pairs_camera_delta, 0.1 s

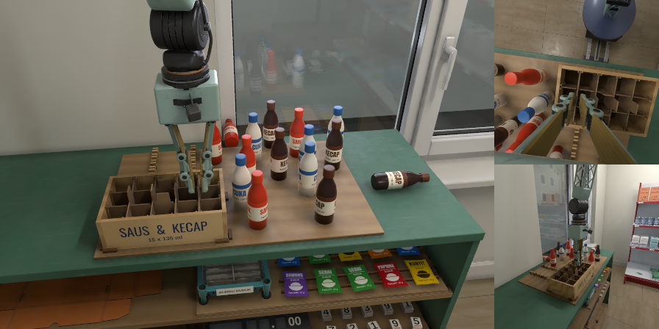R -110 36 912, 2 84 55, -99 7 -7, 16. Base. Camera 647, -2 -84 -55

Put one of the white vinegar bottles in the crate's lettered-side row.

position x=+17 y=-50 z=-24
